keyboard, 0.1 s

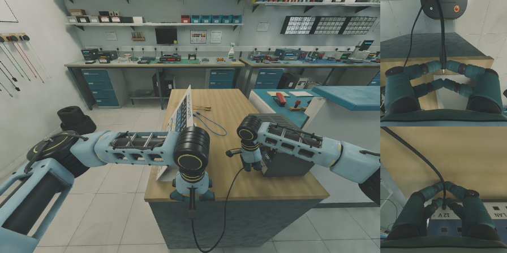R 261 477 346, 28 96 1, -4 0 100, 0, tips 19 -4 132, 19 7 132, -19 10 131, -19 -8 131. L 7 410 192, 1 100 5, -100 0 2, 5, tips 19 10 109, 19 -11 108, -19 -6 107, -19 6 107. Base. Camera 1353, 0 60 80, 100 0 0

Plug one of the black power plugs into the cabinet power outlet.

R> d2 L> x5
